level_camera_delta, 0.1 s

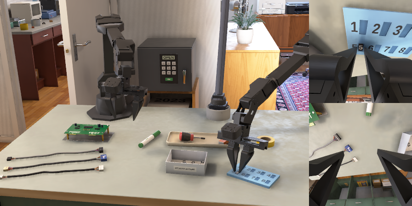R -117 460 1215, -7 99 -9, 94 3 -33, 66. L 232 581 1054, -18 95 -24, 79 0 -61, 14. Camera 603, -1 32 95, 100 3 0

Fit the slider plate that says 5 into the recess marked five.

R500500500500500500500 L500500500500500500500
